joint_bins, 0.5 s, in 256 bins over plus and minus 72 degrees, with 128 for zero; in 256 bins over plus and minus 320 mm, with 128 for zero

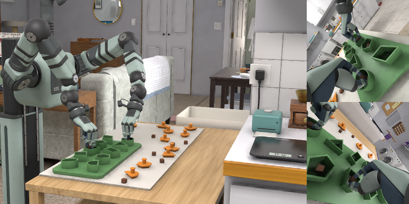R joints 139 22 22 136 39 30 14, 441 -221 815, 1 2 -100, 98 -21 0, 5, tips 13 26 104, 14 48 105, 6 38 53, -8 36 47. L joints 121 6 32 95 -5 -17 -69, 497 -39 813, 1 0 -100, -17 98 0, 4, tips 13 -28 104, 13 -50 105, 6 -38 52, -9 -36 47. Torso joints 627. Base. Camera 1435 -1621 1305, -45 87 -18, 89 46 2

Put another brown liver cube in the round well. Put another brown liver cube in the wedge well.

128 129 127 128 127 130 130 25 127 125 129 128 131 129 128 128 128 128 128 128 129 128 128 130 128 131 128 23 128 131 129 128 125 129 128 128 128 128 128 128 128 128 128 128
